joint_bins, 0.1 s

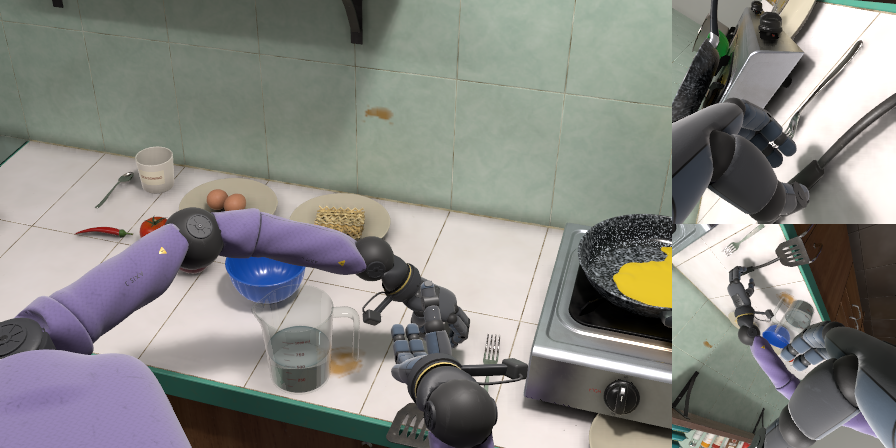R joints 78 20 -30 103 -90 71 0, 532 -10 388, 27 89 35, -7 39 -92, 83, tips 17 -11 104, 26 92 107, 7 92 107. L joints 109 27 -129 54 -55 26 151, 742 270 48, 21 15 -97, -78 63 -7, 28, tips 17 -18 106, 26 -62 106, 7 -62 106. Torso joints 275. Camera 56 -820 1181, 34 74 -57, 90 -44 -3

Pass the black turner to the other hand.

128 128 128 128 128 128 128 255 128 128 128 128 128 128 128 128 128 127 128 128 128 128 127 128 88 128 128 128 128 128 128 128 128 128 128
